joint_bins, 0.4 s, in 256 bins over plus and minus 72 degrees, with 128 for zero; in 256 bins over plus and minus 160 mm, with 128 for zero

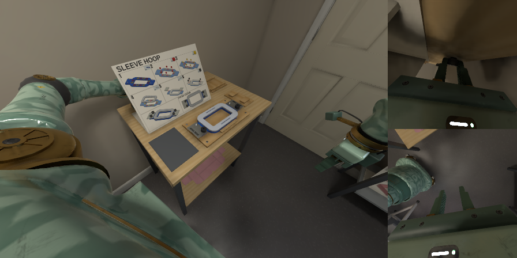R joints 92 34 -82 90 -133 114 132, 540 -174 94, 0 1 -100, 91 -42 0, 33. L joints 73 78 -93 63 165 -20 115, 563 644 18, 81 -1 -58, 1 100 -1, 24. Torso joints 288. Base. Head 36 48. Camera 150 46 471, 54 39 -75, 59 -81 0

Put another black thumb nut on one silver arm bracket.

128 128 128 128 128 128 128 76 135 133 123 134 119 128 137 33 128 128 128 128 128 128
